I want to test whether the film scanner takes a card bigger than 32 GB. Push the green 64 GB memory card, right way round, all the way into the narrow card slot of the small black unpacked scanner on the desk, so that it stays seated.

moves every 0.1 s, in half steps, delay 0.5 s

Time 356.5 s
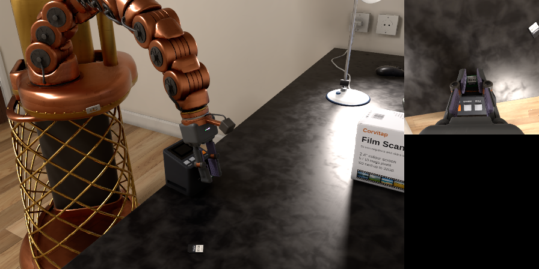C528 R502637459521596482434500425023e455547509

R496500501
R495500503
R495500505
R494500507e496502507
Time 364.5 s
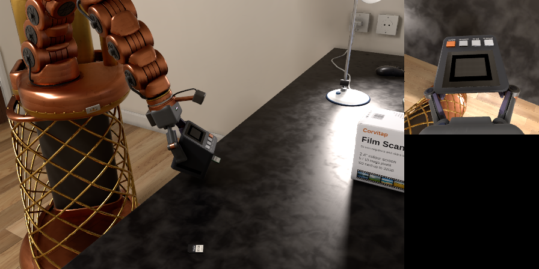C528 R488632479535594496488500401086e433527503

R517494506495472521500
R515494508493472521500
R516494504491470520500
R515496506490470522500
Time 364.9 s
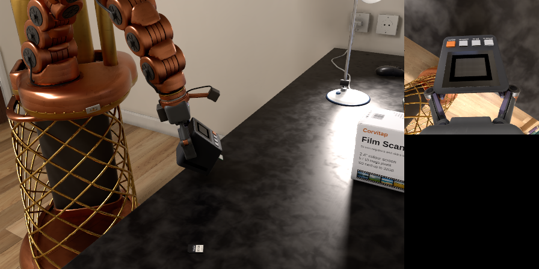C528 R491631480520598502510500401086e444527505

R515496506491470520500
R517492506489470520500
R517492504487472519500
R515496506485474521500
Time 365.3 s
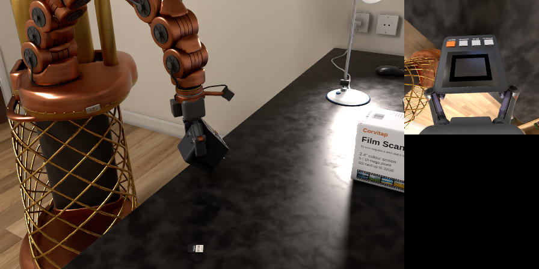C528 R494630482503600501531500405086e456529510

R516496504482478522500
R516494504480480524500
R514494503478484523500
R514494503478484523500
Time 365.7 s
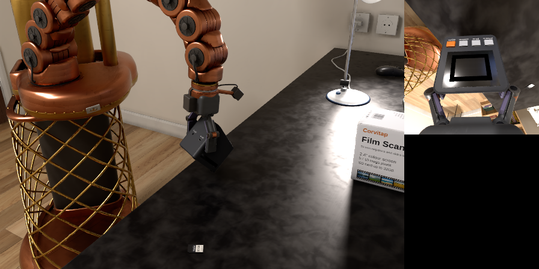C528 R497629483488599493551500414086e466531517

R516494502475486525500
R516494504475486525500e546540548
R516496504474486522500
R513496505474486522500
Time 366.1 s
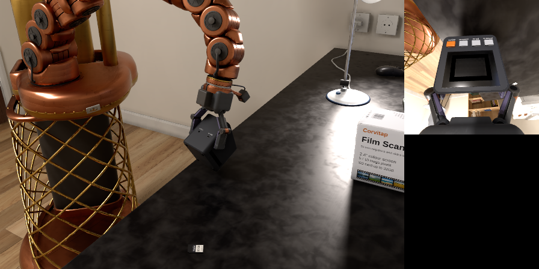C528 R501628484474594478565500424086e476536526

R512500501477488519500
R512506503482492514500
R505512503487494509500
R500518500492498506500
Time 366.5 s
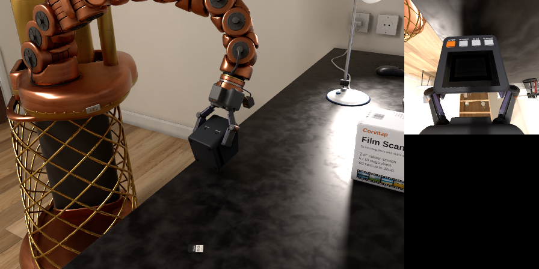C528 R504627484462583460573500432086e485544535

R500520500
R500522500
R500520502500498500500
R498520500
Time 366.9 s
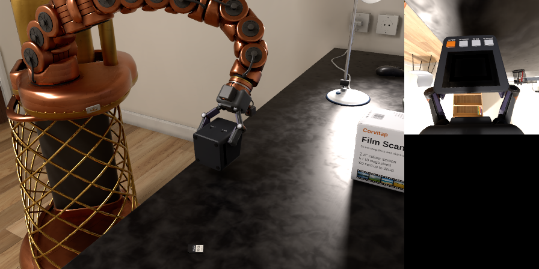C528 R507628485455569443578500438086e491553543

R498516500
hold
hold
hold
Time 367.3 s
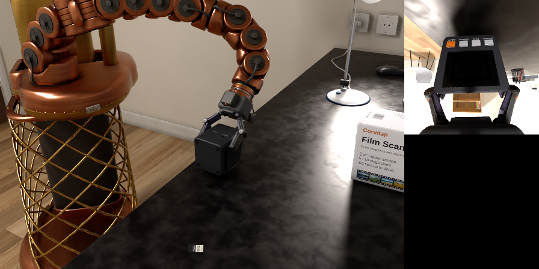C528 R507632485453566441579500438086e492558544

R498496500507502496500
R498480501513504491500
R498472501515508487500
R499476504520512484500
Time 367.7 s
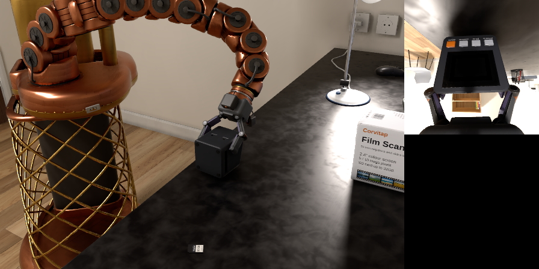C528 R507633485454565440579500439086e492559544

R500486502523516481500
R499490504524516479500
R499496506524516477500
R501496506525516475500
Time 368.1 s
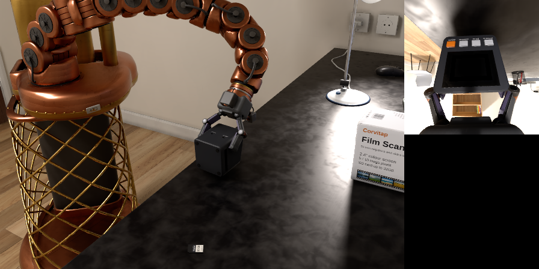C528 R507631485456570444578500438086e491556543

R501496504523518475500
R501494504521518474500
R501494504521518474500
R501496504519520474500
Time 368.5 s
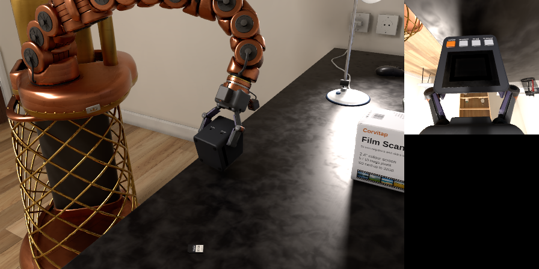C528 R507629486461584461571500430086e487547536

R499500506516522477500
R498502508515524479500
R501500504514526477500
R499500504512528476500
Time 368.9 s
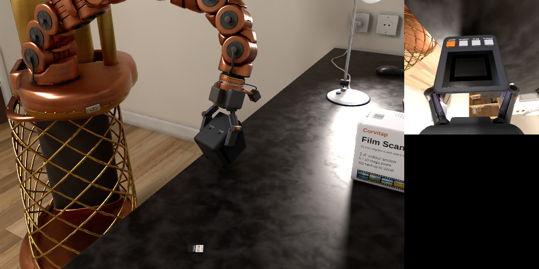C528 R507628487474594480561500421086e481540528

R499500506510528476500
R501502504510526476500
R501502504508526475500
R499502504508528475500
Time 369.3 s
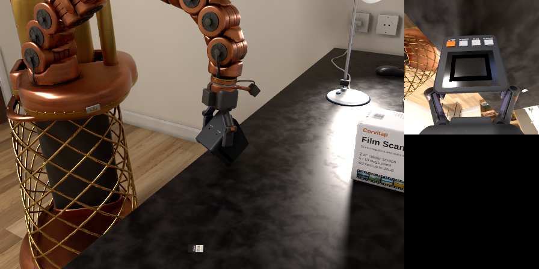C528 R507629488489599494547500412086e474535521

R499500504504528474500
R497502503504526474500
R499502504504526476500
R497502503504528476500
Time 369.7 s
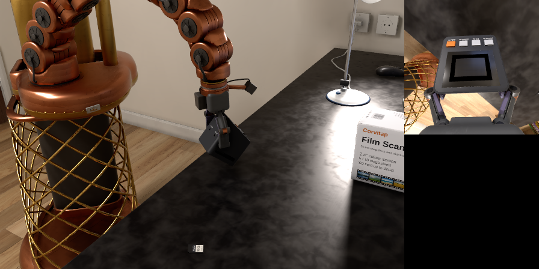C528 R508630489506600502529500404086e465531516

R500502502500528475500
R499508504498528475500
R500510502497528477500
R497512503497530479500
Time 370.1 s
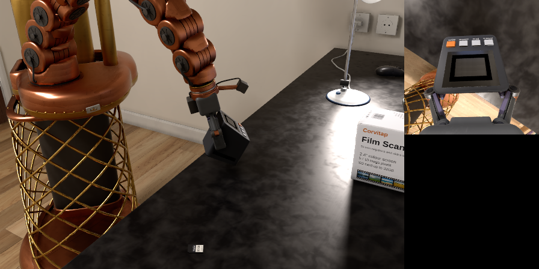C528 R508631490524597502509500400086e456529513

R499512504497530479500
R499512504495530478500
R497512503495530480500
R497514503492530482500
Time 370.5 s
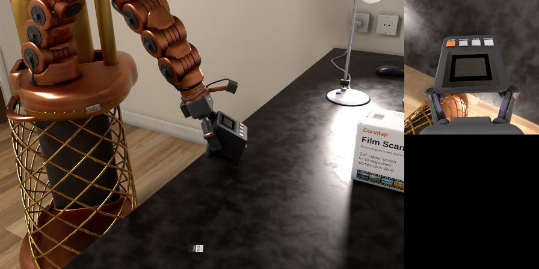C528 R508632491540591495488500401086e448529512

R497520503494526484500
R498522501493522486500
R498524501494514490500
R497524505497508495500
